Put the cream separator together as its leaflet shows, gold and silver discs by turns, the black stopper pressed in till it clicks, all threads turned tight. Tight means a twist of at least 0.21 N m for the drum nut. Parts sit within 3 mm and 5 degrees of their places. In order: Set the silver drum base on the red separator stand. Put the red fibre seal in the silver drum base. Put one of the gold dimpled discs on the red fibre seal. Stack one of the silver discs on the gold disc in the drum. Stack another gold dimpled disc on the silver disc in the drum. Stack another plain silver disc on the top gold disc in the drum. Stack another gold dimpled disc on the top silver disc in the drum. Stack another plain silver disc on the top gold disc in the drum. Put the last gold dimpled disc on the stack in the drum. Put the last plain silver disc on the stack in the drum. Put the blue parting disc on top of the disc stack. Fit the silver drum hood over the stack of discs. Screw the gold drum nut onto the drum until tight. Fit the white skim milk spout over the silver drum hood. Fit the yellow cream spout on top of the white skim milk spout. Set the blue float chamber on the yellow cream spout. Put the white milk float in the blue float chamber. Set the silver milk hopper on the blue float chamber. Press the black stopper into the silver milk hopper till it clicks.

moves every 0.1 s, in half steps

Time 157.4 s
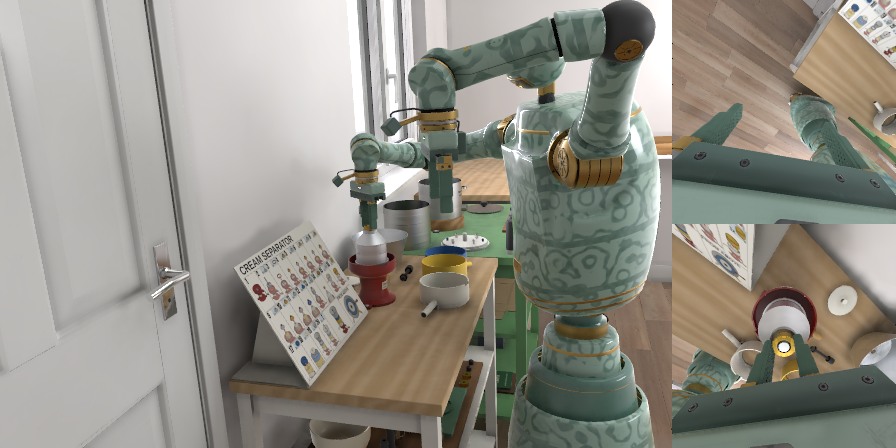C514 R516612684500600500458500591027e568572732 L542563521501600500500500600110e611495504

R500498498500524500500
hold
hold
R500498498500500500513
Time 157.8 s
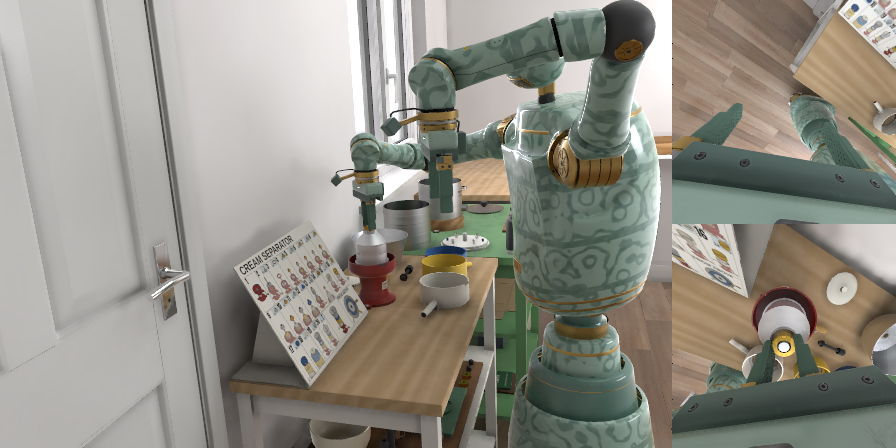C514 R516612684500600500468500595027e568572732 L542563521501600500500500600110e611495504

hold
hold
hold
R502500502498492500500
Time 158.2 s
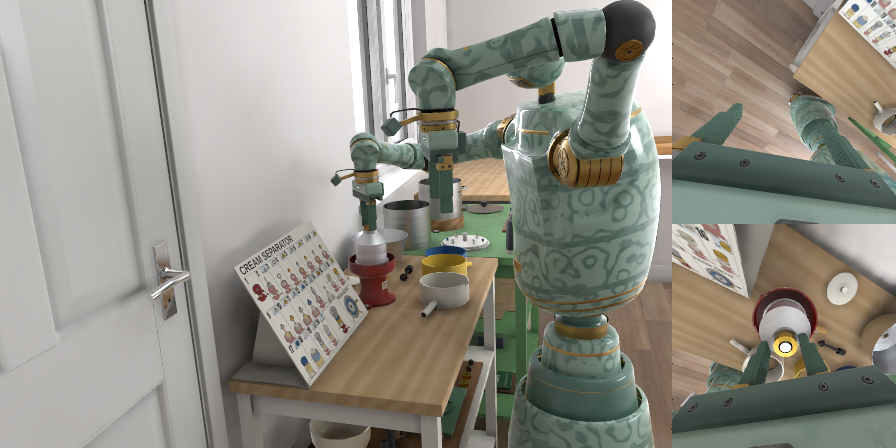C514 R516612684500600500468500595040e568572731 L542563521501600500500500600110e611495504

R502498502500456500500
R500498500500416502500
R500498500500398502500
R502500500500396500500
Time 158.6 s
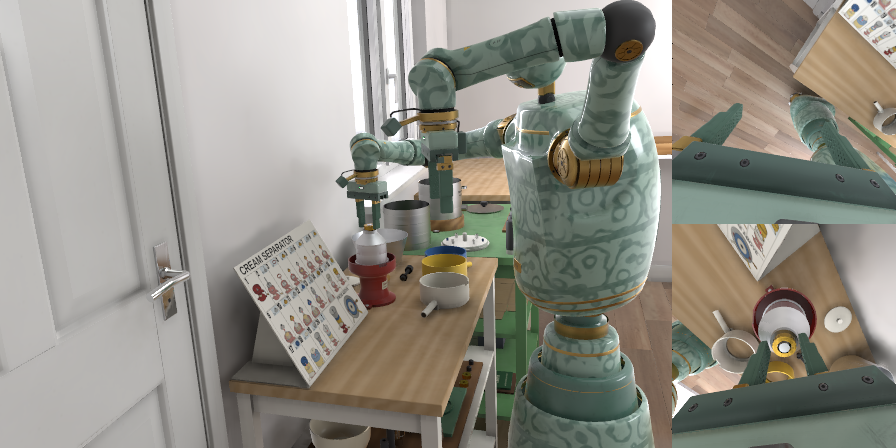C514 R516612684499600500420500560040e568569733 L542563521501600500500500600110e611495504

R502500500500394500500
R500498500500394500500
R500498500500394500500
R502498500500394500500
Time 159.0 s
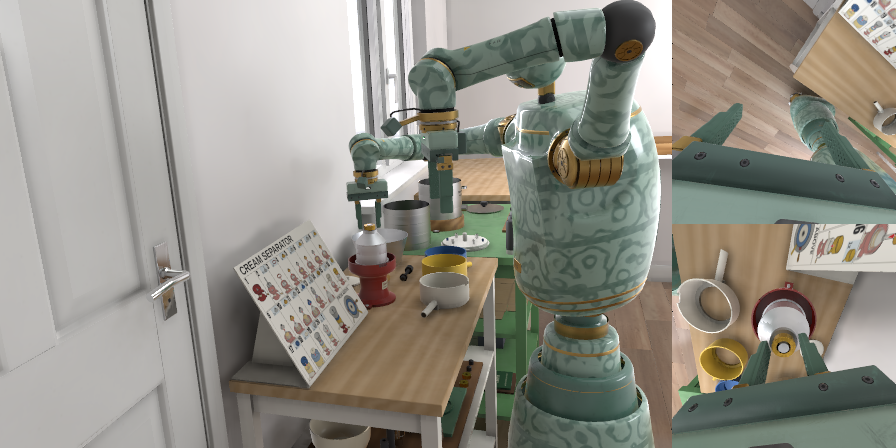C514 R516612684500600500401500485040e568564734 L542563521501600500500500600110e611495504

R502498500500396502500
R502498500500396502500
R502500500500394500500
R500500500500394500500
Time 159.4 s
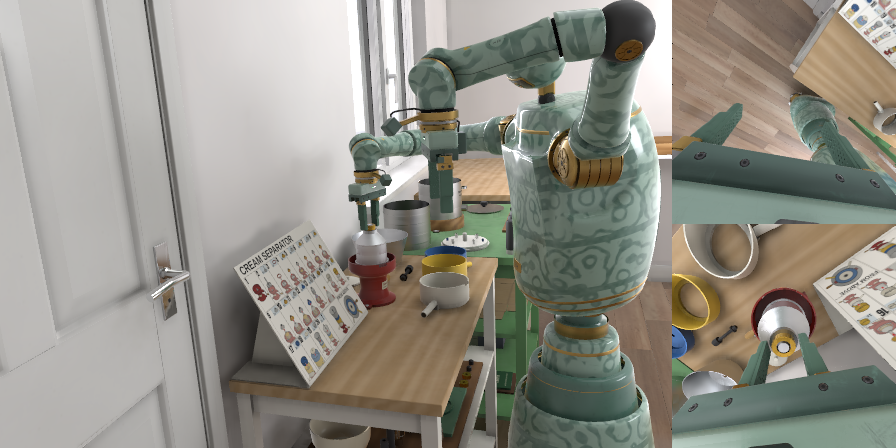C514 R516612684500600500441500420040e568560734 L542563521501600500500500600110e611495504

R500498500500394500500
R500498500500394500500
R500498500500394500500
R500498500500394502500
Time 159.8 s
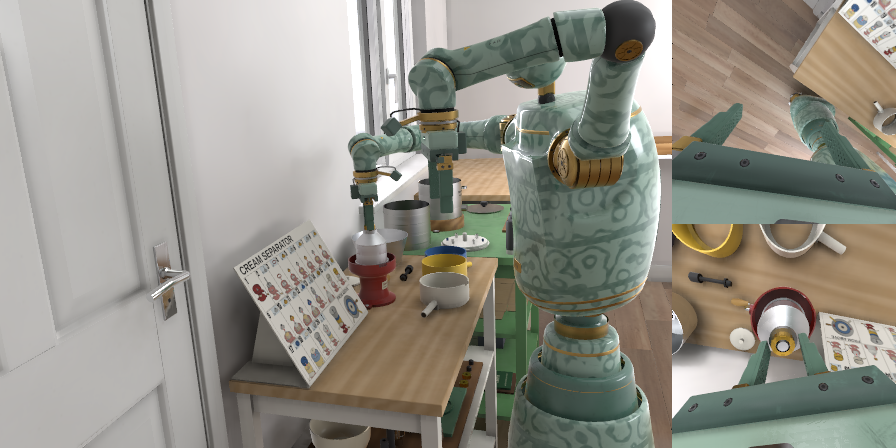C514 R516612684500600500515500401040e568556734 L542563521501600500500500600110e611495504

R502498500500396502500
R502500500500394500500
R502500502500394500500
R500500500500394500500
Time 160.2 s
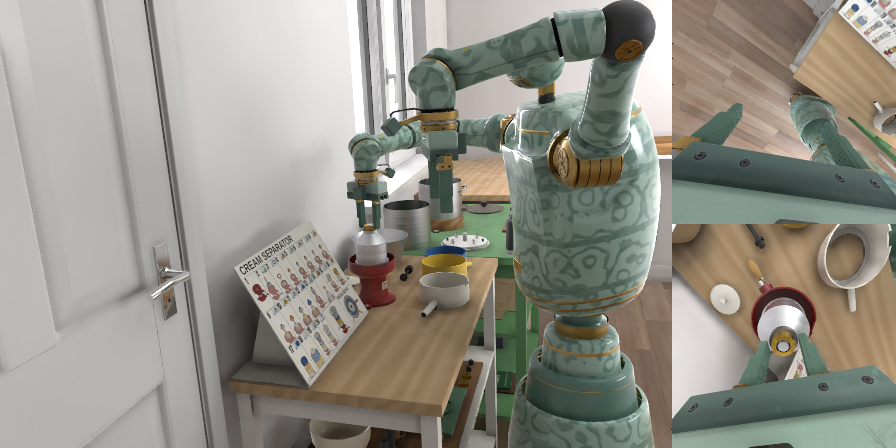C514 R516612684500600500580500440040e568553734 L542563521501600500500500600110e611495504

R500498500500394500500
R500498500500394500500
R502498500500396500500
R502498500500396500500
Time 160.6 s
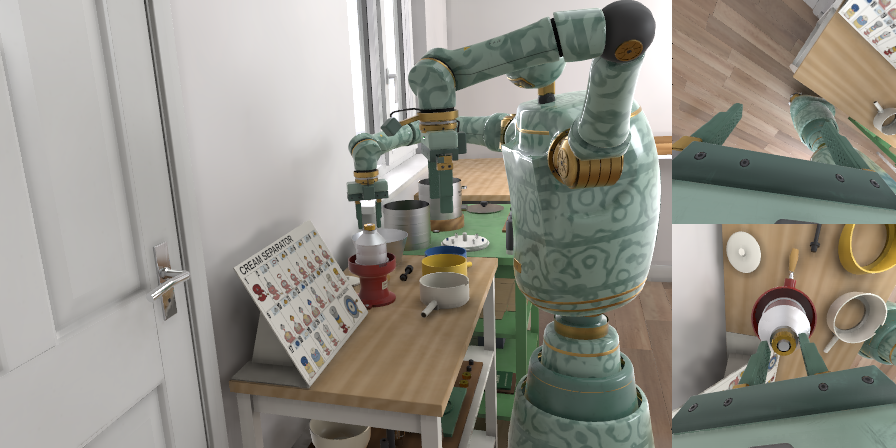C514 R516612684500600500599500514040e568550734 L542563521501600500500500600110e611495504

R500498500500394500500
R500500500500394500500
R502500500500394500500
R502498500500400500500
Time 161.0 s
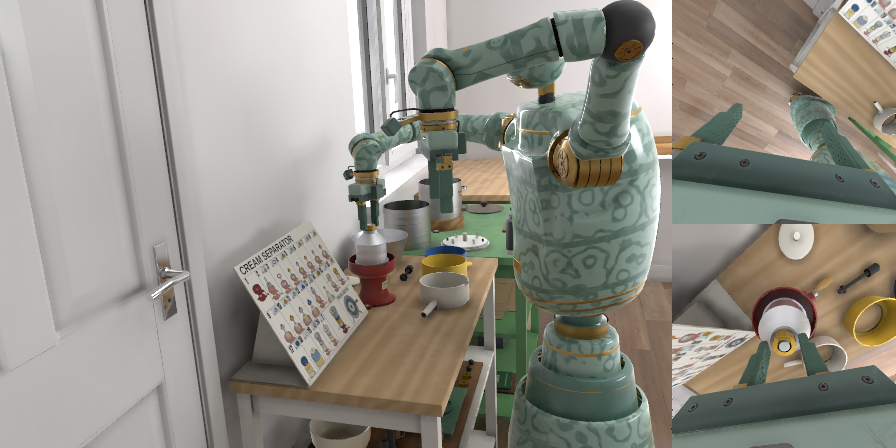C514 R516612684499600500567500574040e568547734 L542563521501600500500500600110e611495504

R502498500500438500500
R500500500500478500500
hold
hold
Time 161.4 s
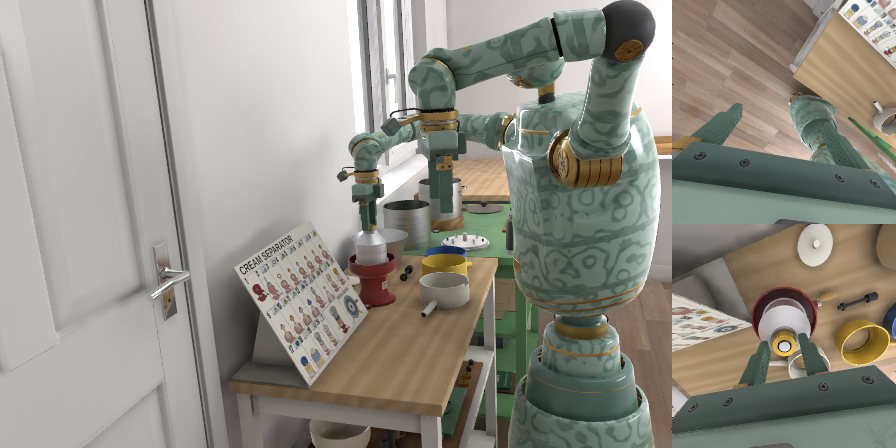C514 R516612684499600500544500590040e568546734 L542563521501600500500500600110e611495504

R500498500500500500460
hold
hold
hold
R502498500500508500500
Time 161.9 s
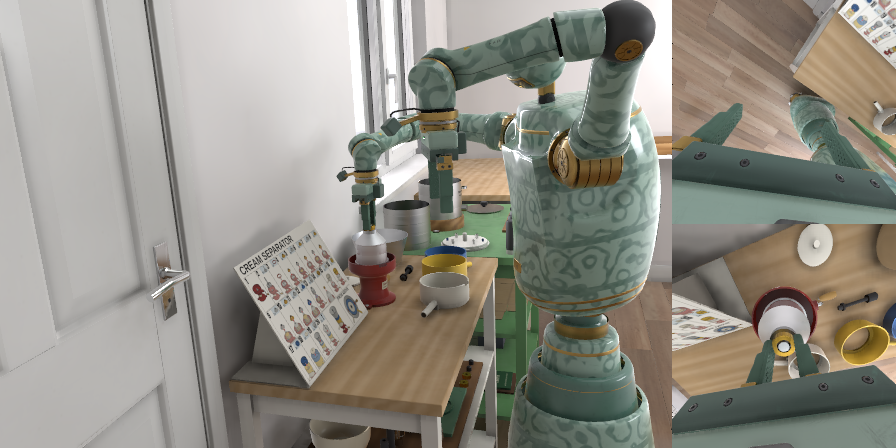C514 R516612684500600500544500590027e568546734 L542563521501600500500500600110e611495504

R502498500500544500500
R502498500500582500500
R502498500500600498500
R502498500500602498500
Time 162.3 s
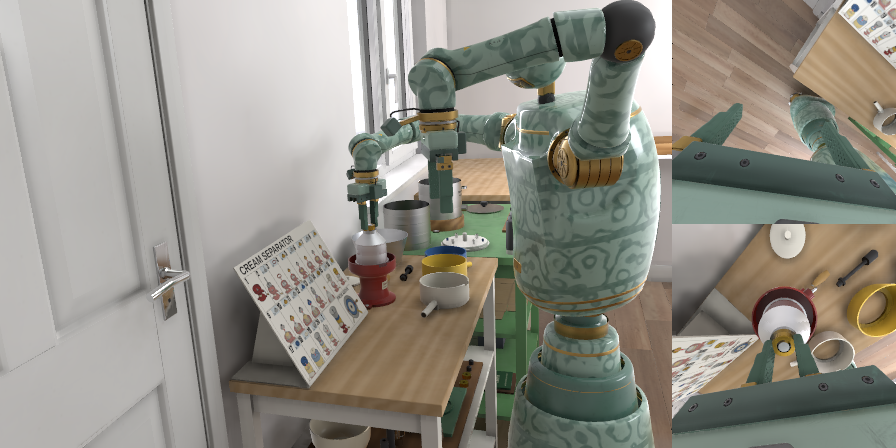C514 R516612684499600500576501565027e568548734 L542563521501600500500500600110e611495504

R502498500500602500500
R502498500500602500500
R502498500500604498500
R502498498500604498500
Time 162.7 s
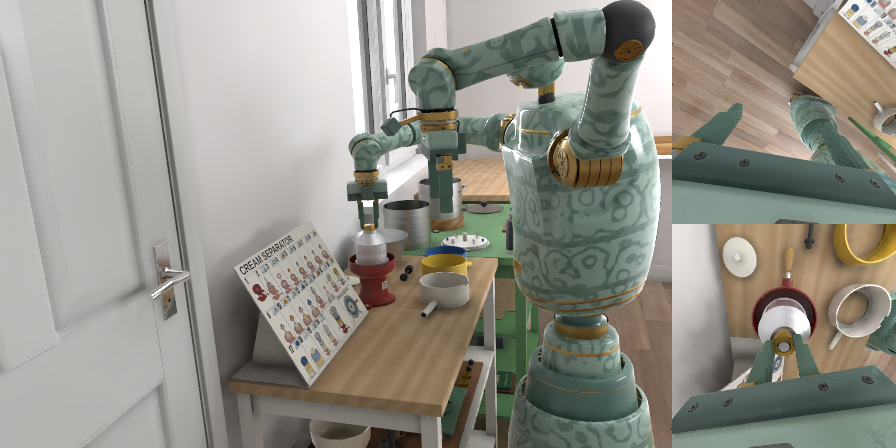C514 R516612684500600500599500485027e568551734 L542563521501600500500500600110e611495504

R502498498500602498500
R502498498498602500500
R502498498498604500500
R502498498498604500500
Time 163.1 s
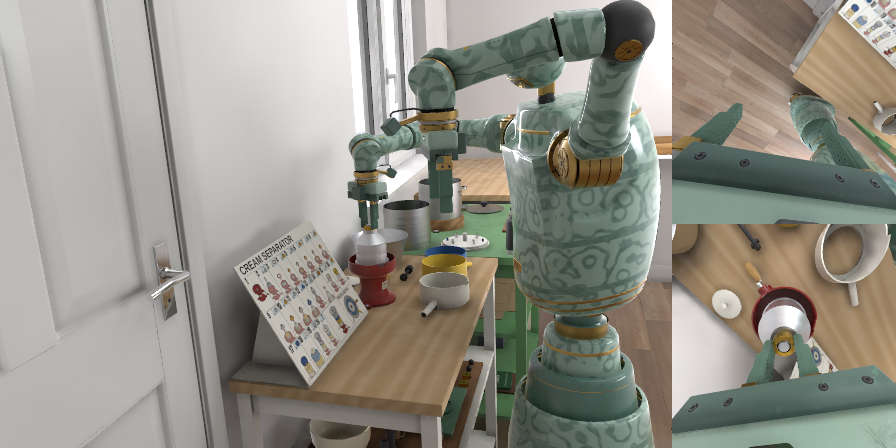C514 R516612684500600500561501421027e568554734 L542563521501600500500500600110e611495504

R502498498498602498500
R500498498498602500500
R500498498498602500500
R500498498498602500500
